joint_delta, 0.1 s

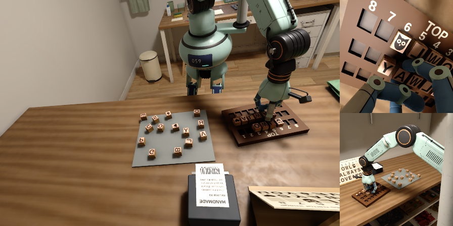R joints -33 51 73 -5 50 101, 500 341 861, 0 0 -100, 43 -90 0, 29, tips 0 28 102, 18 9 146, -18 9 146. Torso joints 289. Camera 1024 230 1356, -64 -35 -68, -32 93 -17

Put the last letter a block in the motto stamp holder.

R500500500500500500508t500500499i504502500m490506499
